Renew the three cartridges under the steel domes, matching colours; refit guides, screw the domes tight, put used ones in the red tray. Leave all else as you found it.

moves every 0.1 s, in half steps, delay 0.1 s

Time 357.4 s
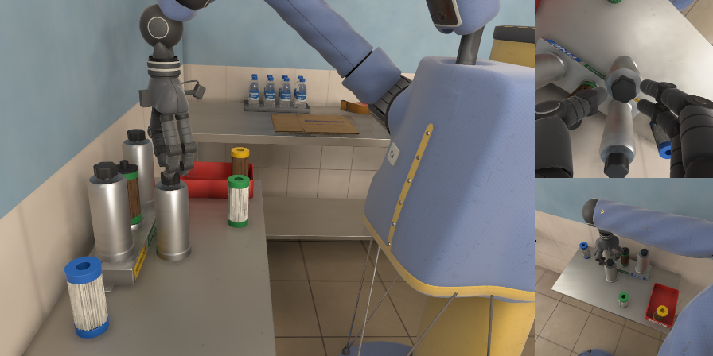C523 R452572443500600500559500420044t500465676i515532678m485532677e489465545

R425488528500490500500t500496501i500506501m500506501
R415498532501490502500t500490501i500511501m500511501
R417504532501490502500i500510500
R432506526501492502500t500494500
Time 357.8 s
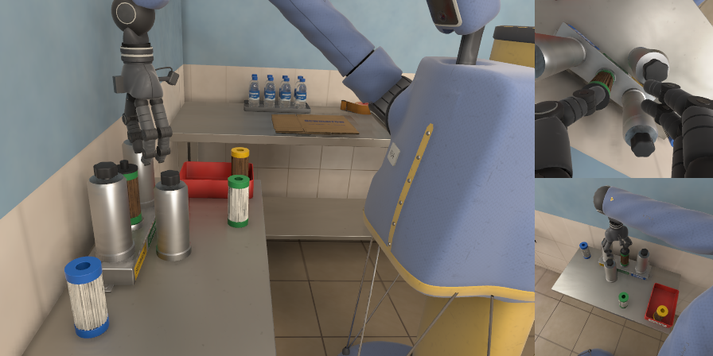C523 R436568449501600500565499424056t500460677i515538679m485538678e489464545

R451506519501494502500e493506487
R476502510e497502490
Re497502495
hold
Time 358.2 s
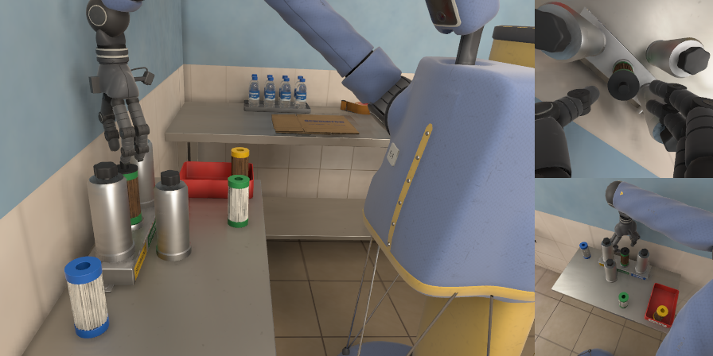C523 R425570454501600500568499427068t500454677i515544678m485544678e488465544

hold
R499514498
R499530498
R500544500
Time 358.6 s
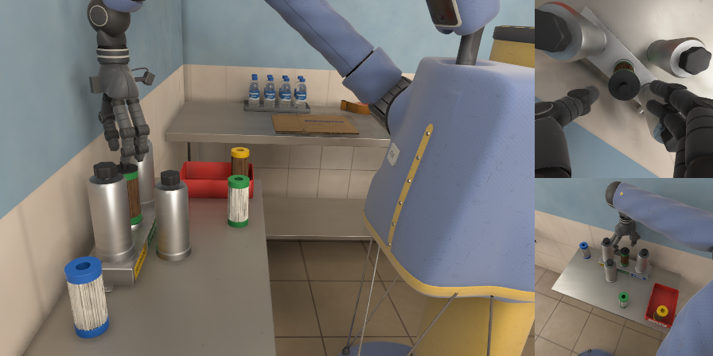C523 R424572454500600500568500427068t500454677i515545678m485544678e487467544

R502550499
R501538498
R501520498t500504500i500496500m500496500
R504506499t500512500i500488500m500488500
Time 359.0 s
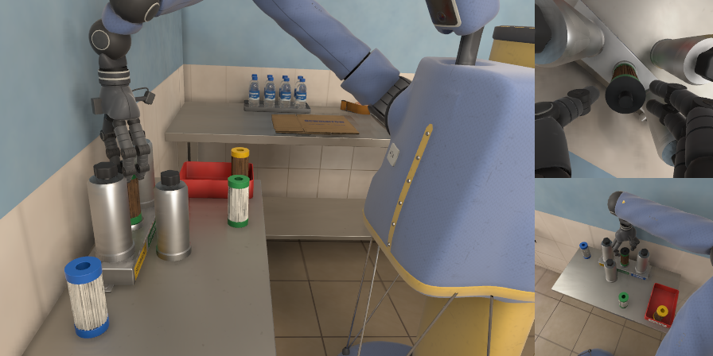C523 R424581454500600500568500427068t500454677i515545678m485544678e484471545

Rt500512500i500488500m500488500
Rt500512500i500488500m500488500
R501498498t500504499i500498499m500497499
Rt500508498i500495499m500495499
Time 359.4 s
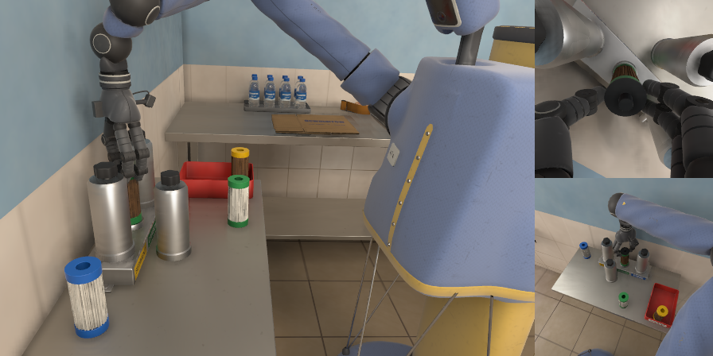C523 R424582454500600500568500427046t500465677i515534678m485534678e483472545

Rt500513495i500491497m500491497
Rt500515495i500489497m500489497
R504484499t500515496i500487497m500488497
R504462499
